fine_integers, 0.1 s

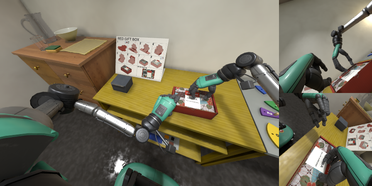R 572 -118 818, 1 -11 -99, -3 99 -11, 36, tips 15 22 124, 21 72 125, 4 74 125, -12 73 121, -27 75 109. L 465 -3 856, 80 -33 -50, -47 19 -86, 10, tips 15 -29 124, 15 -65 125, 6 -43 74, -10 -40 66, -21 -39 60. Base. Camera 168 33 1222, 60 30 -74, 37 -92 -8
57189,-11774,81816,-436,31322,-1725,3609,1543,2164,12441,2069,7189,12543,386,7357,12545,-1207,7299,12131,-2746,7482,10908,46531,-265,85615,-12970,19331,-11075,1029,1531,-2877,12437,1493,-6508,12543,589,-4304,7412,-984,-3977,6594,-2114,-3871,5985,0,0,0

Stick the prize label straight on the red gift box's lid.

56610,-11905,80474,-442,31377,-1710,3637,1536,2155,12441,2064,7163,12543,362,7325,12524,-1210,7293,12132,-2751,7466,10908,46569,-267,85516,-12982,19337,-11065,1026,1477,-2925,12482,1472,-6485,12535,573,-4314,7433,-988,-3976,6581,-2088,-3863,5991,-3,-6,3
